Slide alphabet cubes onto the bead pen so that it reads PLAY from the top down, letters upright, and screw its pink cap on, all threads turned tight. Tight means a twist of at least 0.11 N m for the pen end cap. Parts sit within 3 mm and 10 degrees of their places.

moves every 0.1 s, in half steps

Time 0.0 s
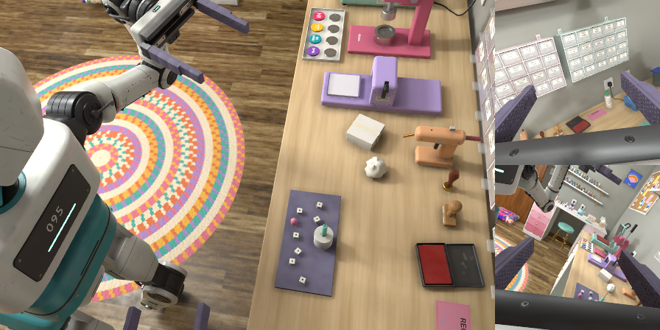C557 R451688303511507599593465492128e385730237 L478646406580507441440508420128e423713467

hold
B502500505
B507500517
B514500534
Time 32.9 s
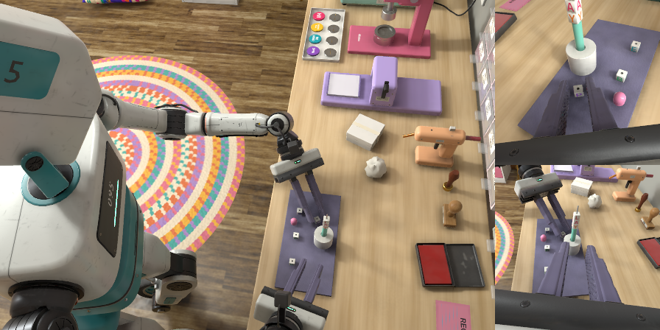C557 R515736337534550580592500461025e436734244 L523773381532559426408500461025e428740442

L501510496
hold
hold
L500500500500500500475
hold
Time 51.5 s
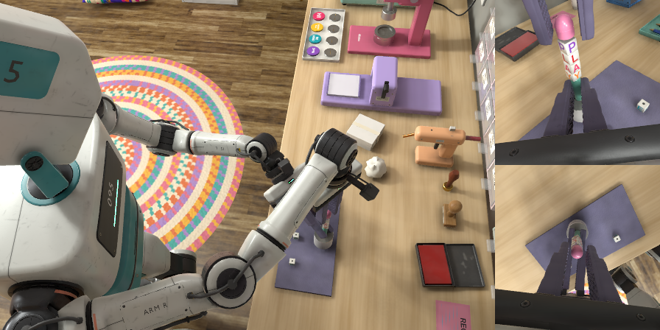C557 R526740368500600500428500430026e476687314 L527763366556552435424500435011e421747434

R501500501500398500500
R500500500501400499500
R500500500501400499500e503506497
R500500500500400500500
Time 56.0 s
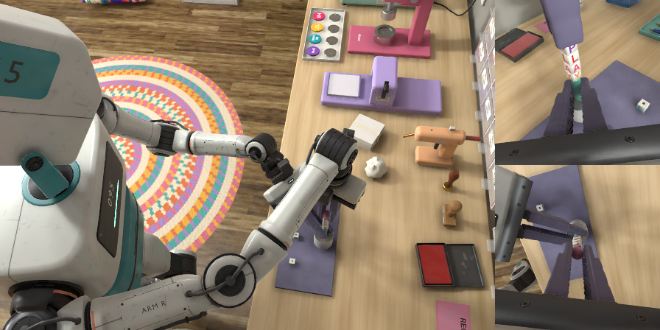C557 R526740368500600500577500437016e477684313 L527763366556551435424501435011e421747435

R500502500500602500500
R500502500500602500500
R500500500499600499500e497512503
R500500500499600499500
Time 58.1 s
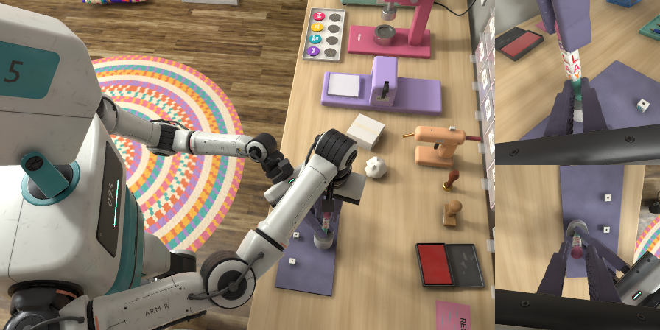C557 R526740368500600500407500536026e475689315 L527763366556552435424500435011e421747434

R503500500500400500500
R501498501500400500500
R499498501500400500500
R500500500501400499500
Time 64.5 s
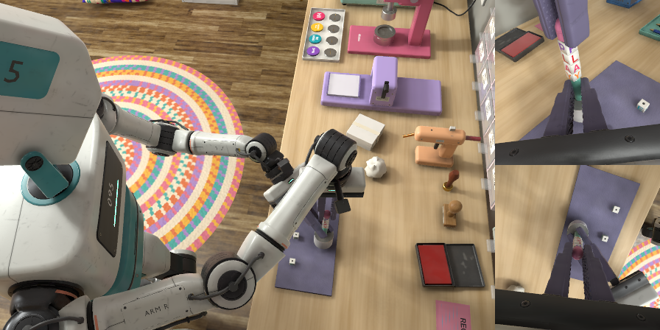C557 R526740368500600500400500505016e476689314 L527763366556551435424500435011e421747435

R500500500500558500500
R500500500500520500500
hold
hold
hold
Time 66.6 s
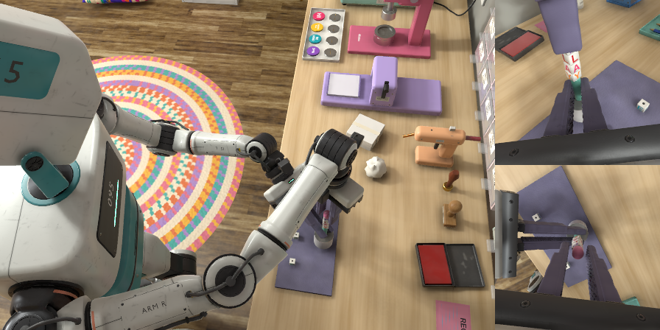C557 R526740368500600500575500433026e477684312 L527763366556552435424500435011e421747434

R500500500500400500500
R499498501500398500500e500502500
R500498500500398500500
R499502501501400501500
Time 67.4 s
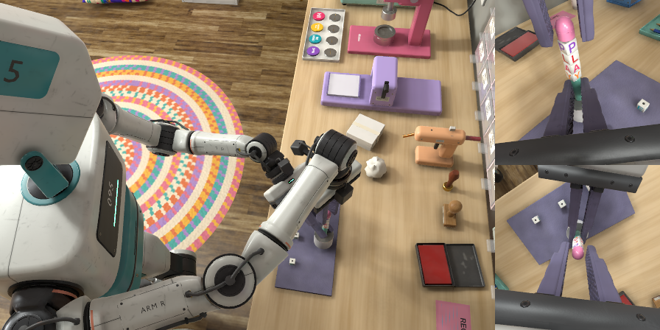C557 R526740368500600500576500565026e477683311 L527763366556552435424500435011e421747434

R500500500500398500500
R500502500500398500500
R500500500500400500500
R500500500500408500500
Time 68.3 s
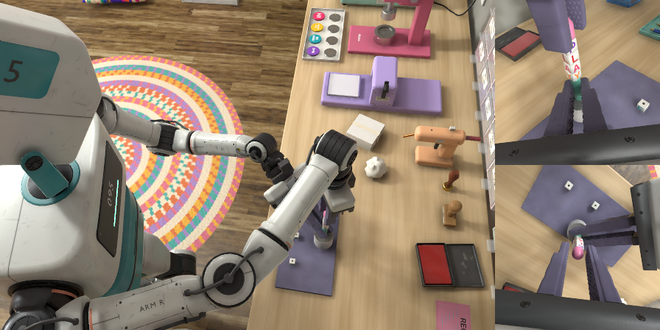C557 R526740368500600500473500596026e477681311 L527763366556552435424500435011e421747434

hold
hold
hold
hold
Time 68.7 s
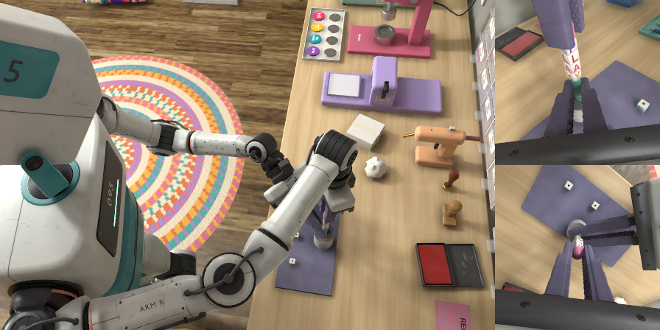C557 R526740368500600500473500596015e477681311 L527763366556552435424500435011e421747434

R500500500500508500500
R500500500500542500500
R500500500500580500500e500508506
R500500500500598500500 Le500502500
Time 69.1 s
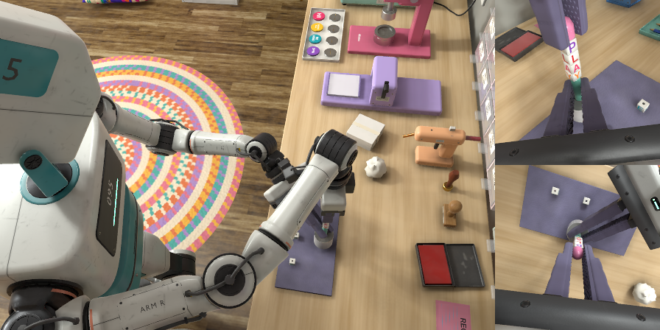C557 R526740368500600500505500600015e477682311 L528763366556552435424500435011e421746434

R500500500500600500500
R501500501500600500500
R501500501500602500500
R500500500500602500500
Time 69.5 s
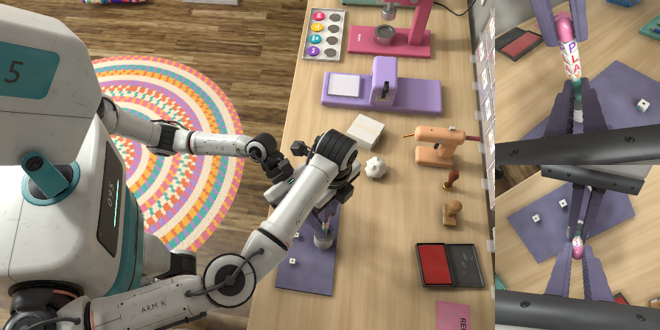C557 R526740368500600500579500561015e477684312 L528763366556551435424500435011e421747434

R500500500500600500500
R500500500500600500500
R500500500499600499500
R500500500499600499500
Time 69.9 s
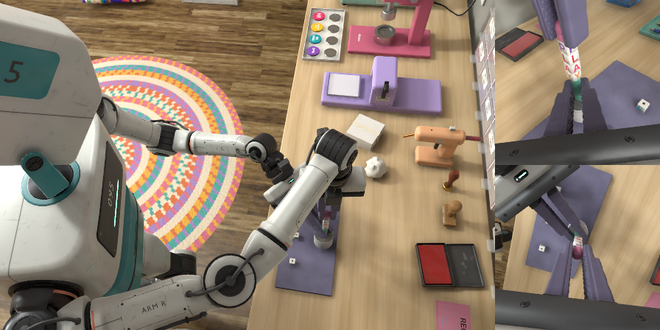C557 R526740368500600500599500489015e477684312 L527763366556551435424500435011e421747434

R500500500500602500500
R500500500500602500500
R500500500499600499500
R500500500499600499500
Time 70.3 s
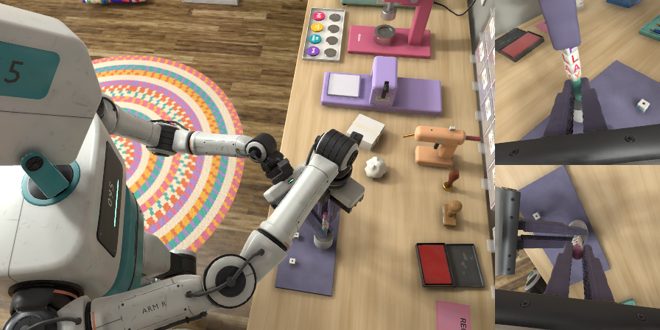C557 R526740368500600500571500429015e477685313 L527763366556551435424500435011e421747434

R500500500499600499500
R500500500500602500500
R500500500500602500500
R500500500499600499500
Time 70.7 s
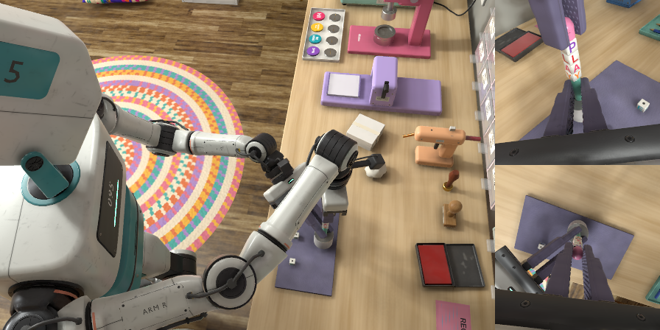C557 R526740368500600500492500400015e477686313 L527763366556551435424500435011e421747434

R500500500499600499500e499510507
R500500500500600500500
R500500500500602500500
R500500500500602500500
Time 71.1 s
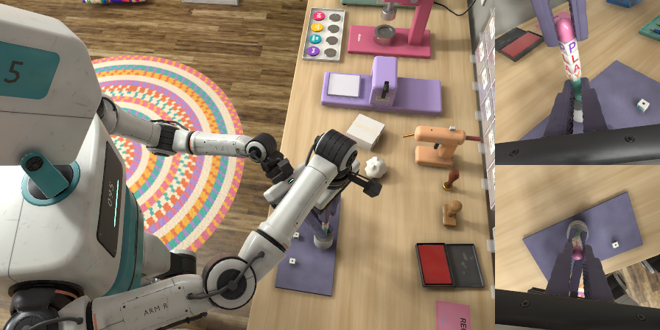C557 R526740368500600500425500434015e476687313 L527763366556551435424500435011e421747434

R499500501500600500500
R499500501500600500500
R499500501500600500500
R500500500500600500500
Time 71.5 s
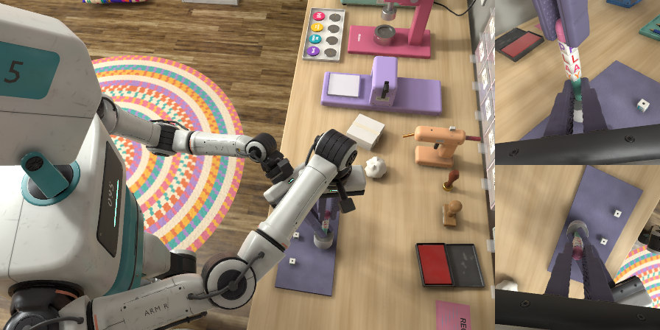C557 R526740368500600500400500505015e476688314 L527763366556551435424500435011e421747434

R500500500500594500511
R501500501500560500500
hold
hold
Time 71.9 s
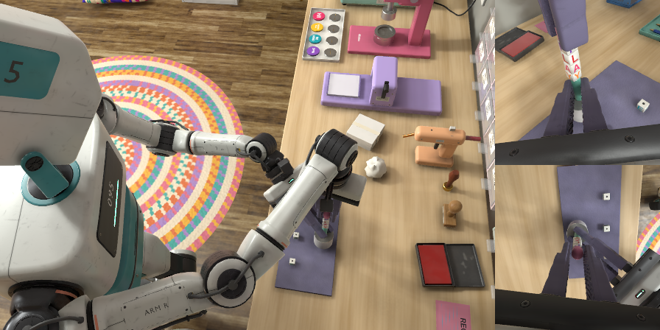C557 R526740368500600500408500540026e476689315 L527763366556551435424500435011e421747434

R500500500
hold
hold
hold
R500500500500456500500
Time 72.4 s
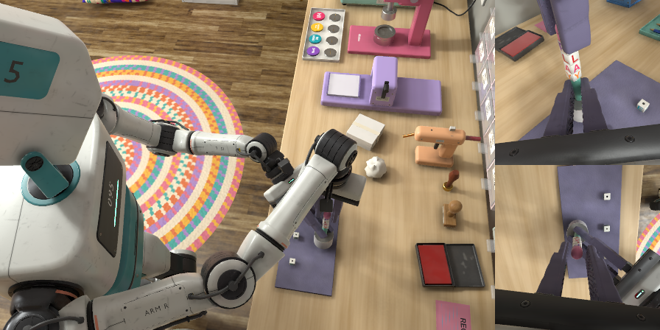C557 R526740368500600500408500539026e476689315 L527763366556552435424500435011e421747434

R500500500500412500500e499502499
R500500500500396500500
R499502501500394500500
R501500499500394500500
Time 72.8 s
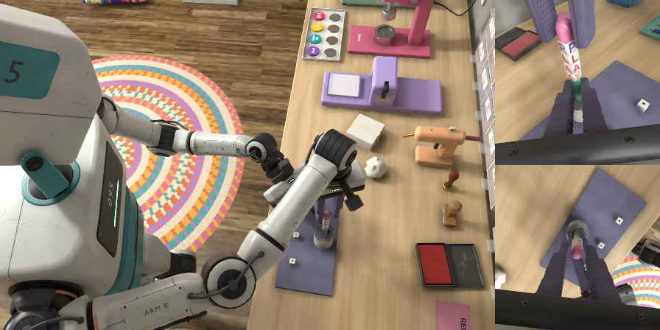C557 R526740368500600500405500468026e476688314 L527763366556552435424500435011e421747434

R500500500500396500500
R501500501500396500500
R501498501501394499500
R500498500500394500500
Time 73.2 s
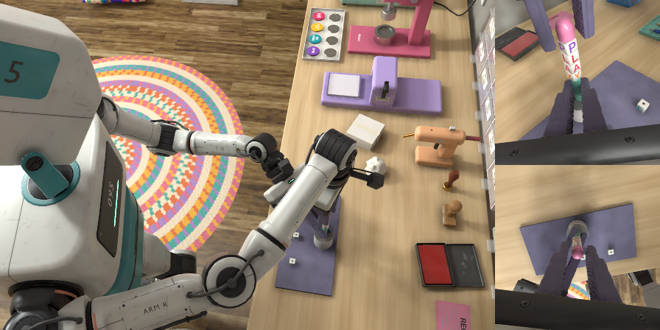C557 R526740368500600500457500410026e476687313 L527763366556551435424500435011e421747434

R500500500500396500500
R500502500501396501500
R501500499500396500500
R500498500500394500500
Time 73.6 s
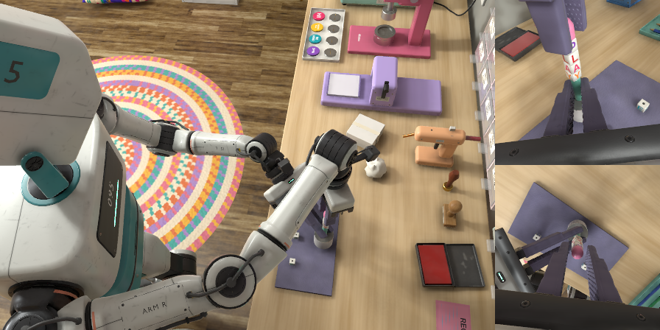C557 R526740368500600500535500406026e477685313 L528763366556552435424500435011e421747434

R500500500500394500500
R500502500500396500500e500502497
R500500500500396500500
R499500501501394501500
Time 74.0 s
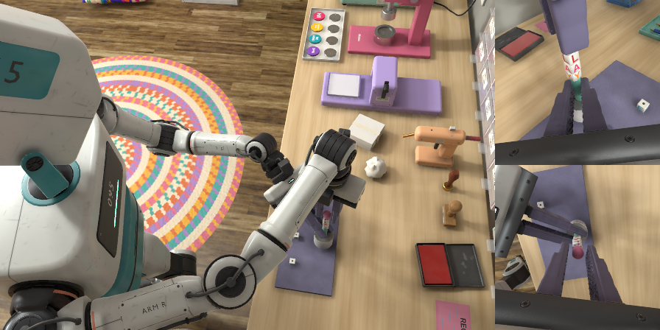C557 R526740368500600500592500460026e477684312 L528763366556552435424500435011e421747434

R500500500500394500500
R500500500500396500500
R500500500500396500500
R501500501500396500500
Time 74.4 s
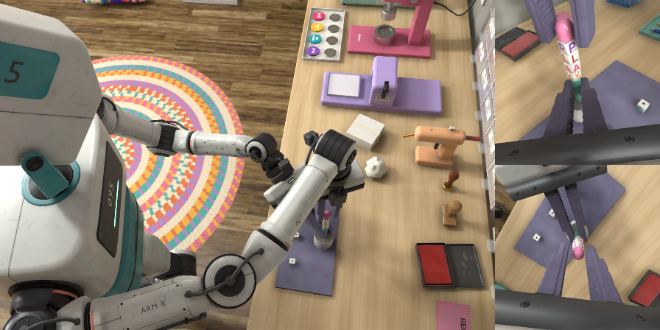C557 R526740368500600500596500529026e477683311 L527763366556551435424500435011e421747434

R500500500500394500500
R500500500500394500500
R501500499500396500500
R500500500500396500500e500504503
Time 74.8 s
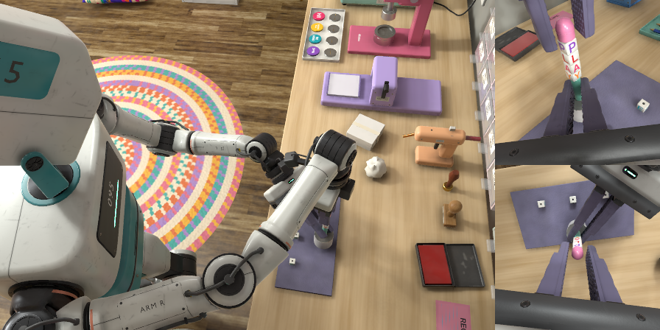C557 R526740368500600500537500593026e477682311 L528763366556552435424500435011e421747434

R500500500500394500500
R499500501500394500500
R500500500500402500500
R500500500500440500500
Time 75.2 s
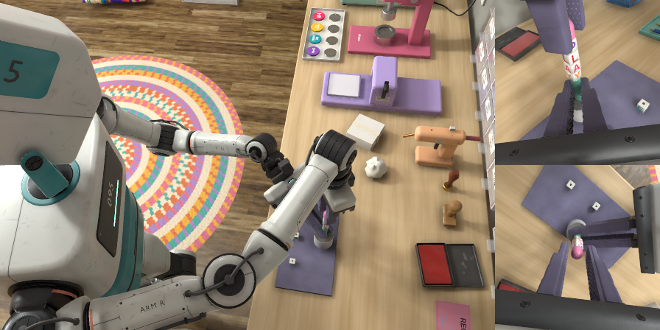C557 R526740368500600501460500592026e477682311 L527763366556552435424500435011e421747434

R500500500500480500500
hold
R500500500499500499474
hold
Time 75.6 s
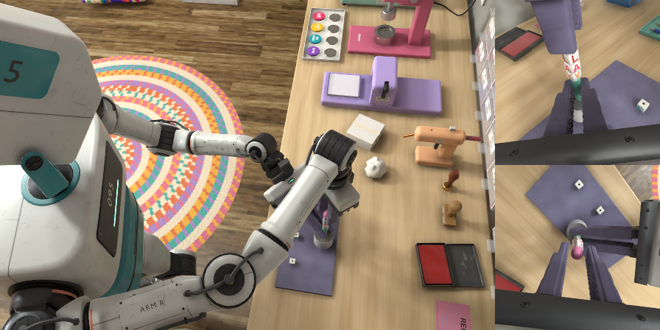C557 R526740368500600500452500588026e477682311 L528763366556552435424500435011e421747434

hold
hold
R500500500501508501500
R500500500501546501500
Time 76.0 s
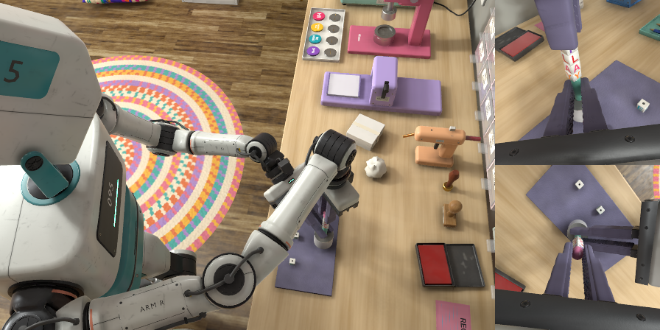C557 R526740368500600500454500589016e477682311 L527763366556552435424500435011e421747434

R500500500500584500500
R500500500500600500500
R500500500500604500500
R500500500500604500500
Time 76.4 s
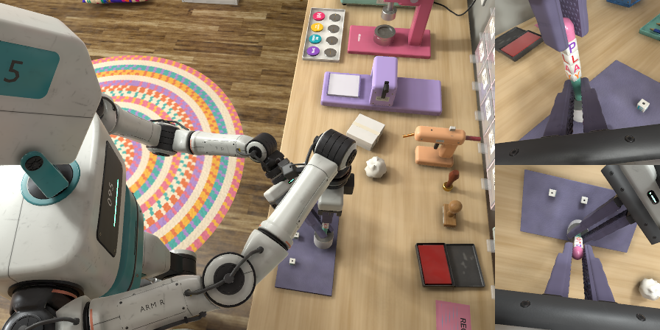C557 R526740368500600500523500597016e477682312 L528763366556552435424500435011e421747434

R500500500500604500500
R500500500500604500500
R500500500501604499500
R500500500501604499500e501514499
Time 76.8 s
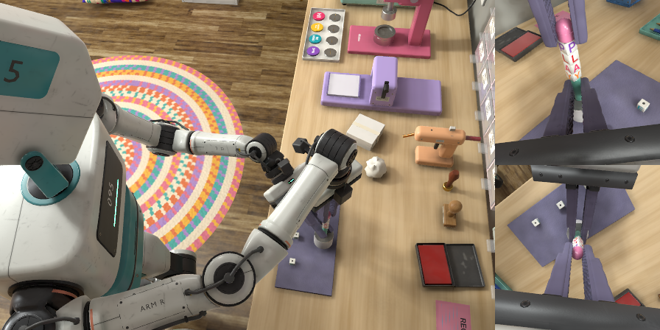C557 R526740368500600500585500552016e477683312 L527763366556551435424501435011e421747434

R500500500500606500500
R501500501500606500500
R500500500500604500500
R500500500500604500500
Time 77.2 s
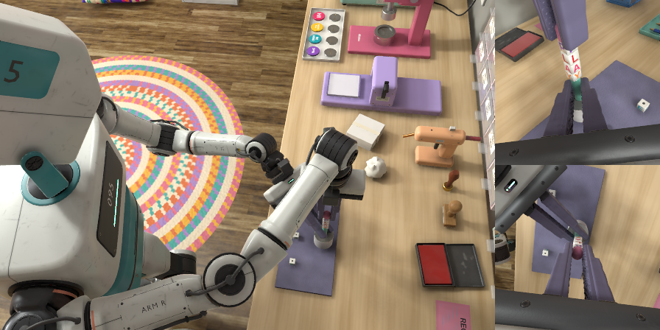C557 R526740368499600500597500475016e477684313 L527763366556551435424500435011e421747434

R500500500499604499500
R500500500499604499500
R500500500499604499500
R500500500500604500500
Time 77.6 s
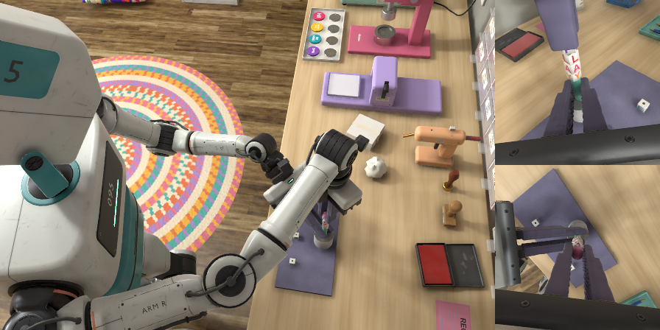C557 R526740368500600500550500413016e477685313 L527763366556551435424500435011e421747434

R500500500499604499500
R500500500499604499500
R500500500500604500500e497514503
R500500500500606500500
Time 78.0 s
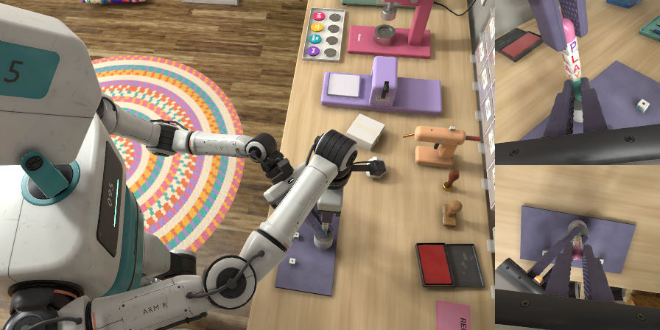C557 R526740368500600500483500402016e476687313 L527763366556551435424500435011e421747434

R500500500500606500500
R500500500500604500500
R500500500500604500500
R500500500499604501500
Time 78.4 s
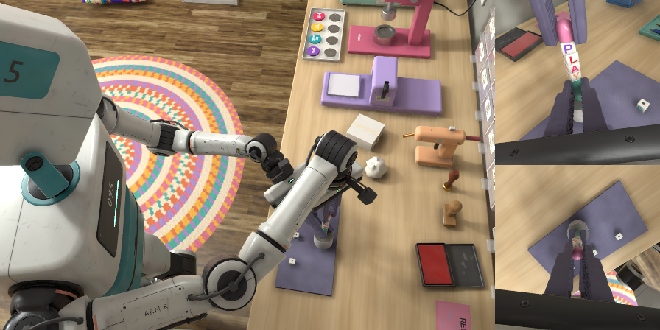C557 R526740368500600501412500452016e476688313 L527763366556551435424500435011e421747435

R500500500499598501500
R500500500500562500500
hold
hold
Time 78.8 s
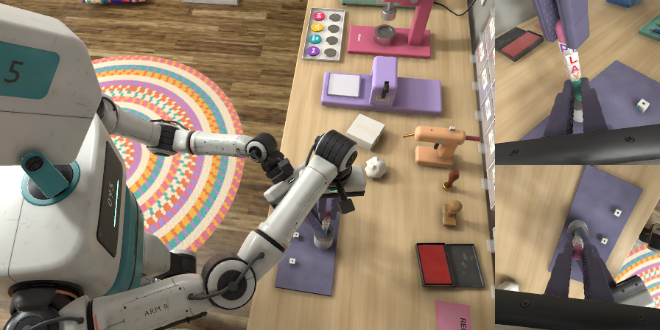C557 R526740368500600500400500497015e476689314 L527763366556551435424500435011e421747434

hold
R500500500500500500517 L500500500500500500521
hold
hold
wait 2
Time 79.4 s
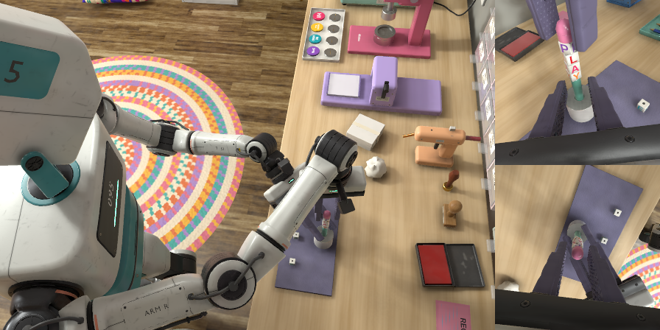C557 R526740368500600500400500497032e476689314 L528763366556551435424500435032e421747434

hold
R500486500500500500505 L493498507
R499464501 L481494521
R483448491500500500521 L470486535500500500509
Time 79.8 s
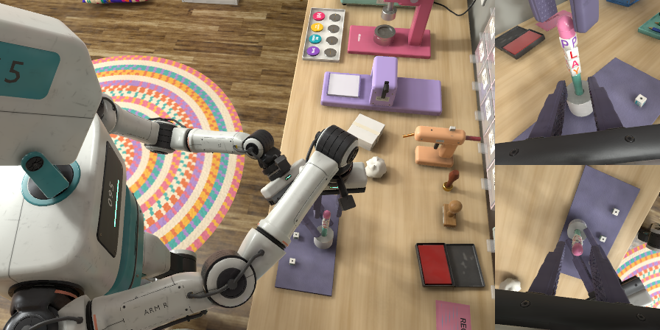C557 R526735368500600500400500497048e476686314 L525762369556552435424500434032e419747436

R459446473e517496441 L459478546
R437456456500500500522e522502411 L453470552500500500530
R423470447e519494403 L453458552
R427482451499500501511e511488411 L456452549500500500540
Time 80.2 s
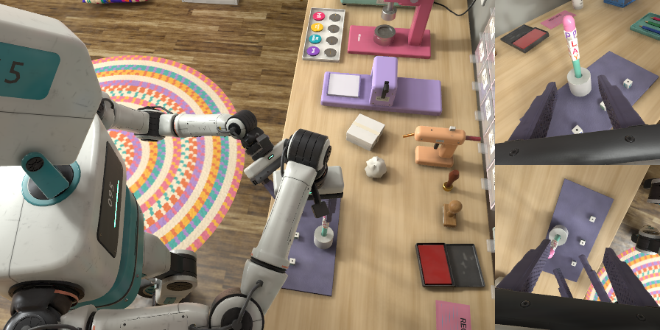C557 R514727360502600500400502497080e480686297 L516756379556552436425500434062e411745446

R442490461e505482434 L459452546500502500520
R463494477e502484462 L466458539500502500509
R483498491e500494486 L477468528
Re500496497 L486482517
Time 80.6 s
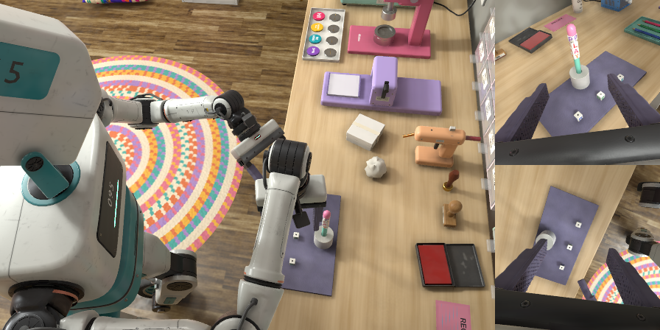C557 R505725354501600500400501497090e480683288 L508746388556551435424501435090e406742454

L493492507499500501500
hold
hold
hold
R504500501500492500497e500492500 L504504496500500500497
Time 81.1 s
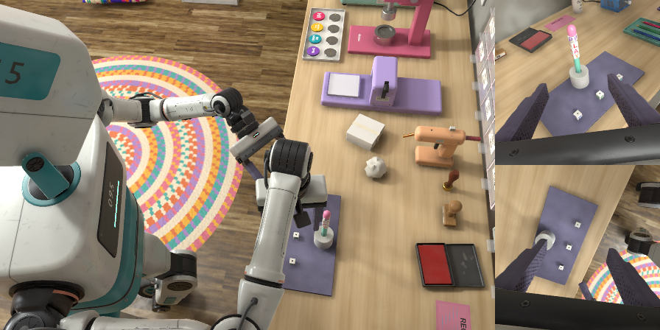C557 R505725354501600500400501497090e480683288 L508745389556552435424500434090e405741455

R508502506500482500492e501476501 L507506493500500500492
R513502510500474500500e500470503 L509510492
R515502510500470500500e500472506 L510512490e506508489
R517502511501468501500e500472508 L510514487500500500493e510512487
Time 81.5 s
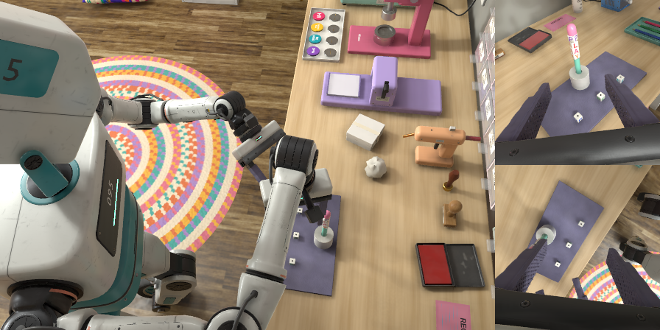C557 R507726356500600500402500482090e481677289 L509747388556552435424500435082e406742453

R518504513500466500500e497476508 L513518485
R520502511501464499500e499484510 L514518483500500500493
R518502510501464499493 L516520482
R517502511500466500500 L517522480500500500493
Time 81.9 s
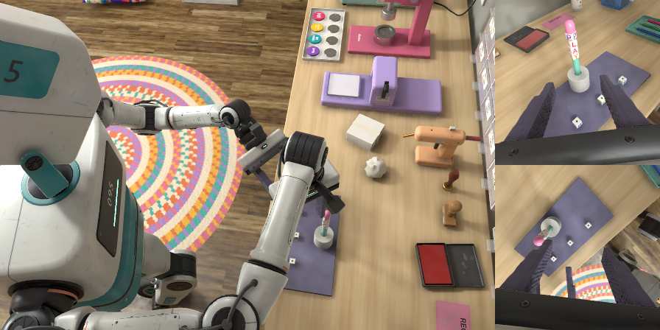C557 R512727358500600500411500454075e480674292 L513752383556552435424500435068e408744450

R518504513500466500493 L519522479
R518504513500466500500 L519522479500500500493
R517504511501466499493 L517520480
R518502513501464499500 L517518480501498499493
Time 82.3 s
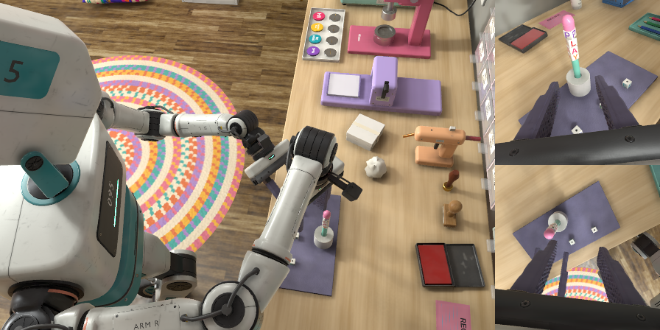C557 R516727361500600500427500432061e480673296 L517756379556552435424500435054e412745446

R520502511500464500493 L516516482
R518502510499466499500 L516514482500500500493
R517504511500466497493 L517512483
R518504513501466499500 L514510483500500500496
